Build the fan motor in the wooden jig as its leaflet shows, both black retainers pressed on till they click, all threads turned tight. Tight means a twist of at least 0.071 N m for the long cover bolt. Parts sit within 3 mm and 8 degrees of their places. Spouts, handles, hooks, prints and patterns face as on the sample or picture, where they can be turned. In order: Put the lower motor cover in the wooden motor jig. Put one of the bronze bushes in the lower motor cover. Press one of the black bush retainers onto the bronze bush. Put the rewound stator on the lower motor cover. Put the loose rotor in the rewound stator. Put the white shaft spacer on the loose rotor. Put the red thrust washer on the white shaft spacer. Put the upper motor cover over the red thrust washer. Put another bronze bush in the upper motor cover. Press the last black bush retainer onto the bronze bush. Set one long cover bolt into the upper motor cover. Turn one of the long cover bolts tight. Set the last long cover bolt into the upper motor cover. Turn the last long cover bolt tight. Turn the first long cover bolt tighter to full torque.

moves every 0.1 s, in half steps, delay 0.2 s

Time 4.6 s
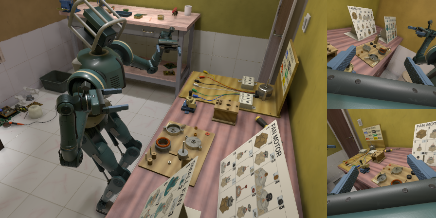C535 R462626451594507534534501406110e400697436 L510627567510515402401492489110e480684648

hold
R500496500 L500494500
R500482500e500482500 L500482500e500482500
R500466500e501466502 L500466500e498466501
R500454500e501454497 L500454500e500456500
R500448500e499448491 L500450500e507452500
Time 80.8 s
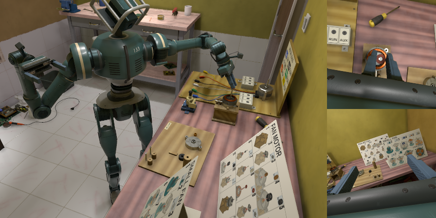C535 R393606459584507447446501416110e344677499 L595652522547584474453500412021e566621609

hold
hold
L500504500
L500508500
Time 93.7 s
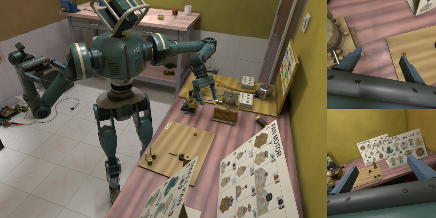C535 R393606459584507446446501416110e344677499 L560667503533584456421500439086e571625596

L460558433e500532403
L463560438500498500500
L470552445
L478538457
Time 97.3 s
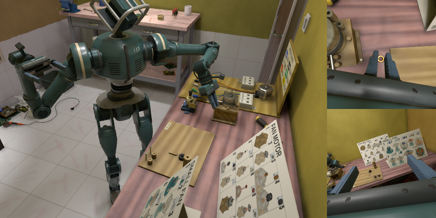C535 R393606459584507447446501416110e344677499 L571668501541585466437500423015e572627589

L566444555500484500500
L562448553500486500500
L557456549500488500500
L548470543500490500500
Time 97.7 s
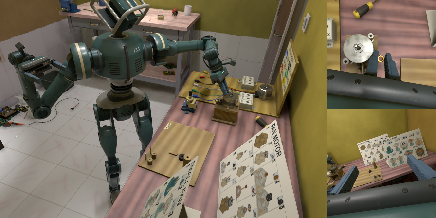C535 R393606459584507447446501416110e344677499 L586655513544585471446499416015e569622602

L535488530502492499500
L519500514502494499500
L508502505
hold
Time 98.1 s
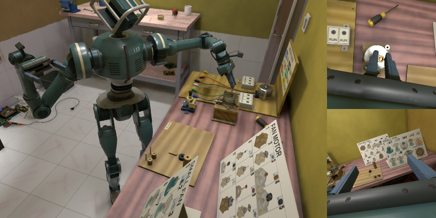C535 R393606459584507447446501416110e344677499 L595650521546585474452500413015e566621608

L500502500
hold
L500502500
L500506500
L500512500
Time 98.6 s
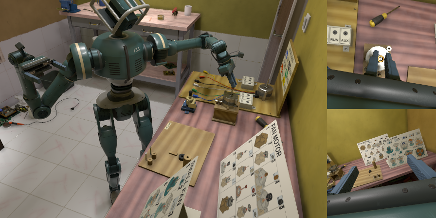C535 R393606459584507447446501416110e344677499 L595650522547585475452500412015e566620609

L500514500
L500516500
L500522500
L501526502
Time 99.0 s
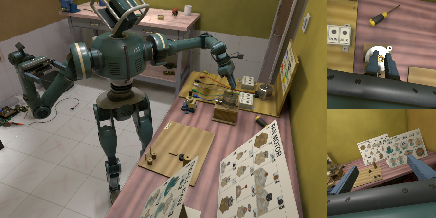C535 R393606459584507447446501416110e344677499 L595653522547585475452500412015e566620609

L501526502
L501526502
L500526500
L500520500
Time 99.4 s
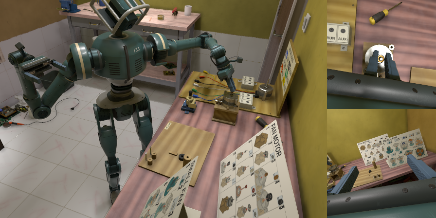C535 R393606459584507447446501416110e344677499 L595658522547585475452500412015e565620610

L500512500
L500506500
hold
L500504500
